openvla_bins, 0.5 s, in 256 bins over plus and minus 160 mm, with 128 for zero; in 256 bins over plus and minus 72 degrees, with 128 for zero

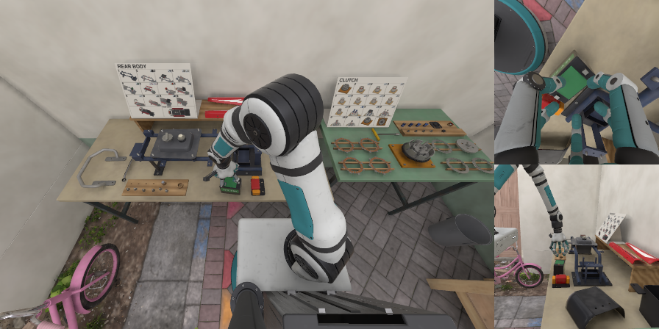R -102 59 858, 2 42 91, 27 -87 40, 64, tips 0 -41 147, 38 -12 147, 24 32 147, -23 32 147, -38 -12 147. Base. Head 0 57. Camera 906, 0 -54 -84

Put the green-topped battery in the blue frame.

134 146 148 129 124 117 129 128 126 128 130 128 128 129 130 128 127 130 128 126 128 128 128 128 128 128 128
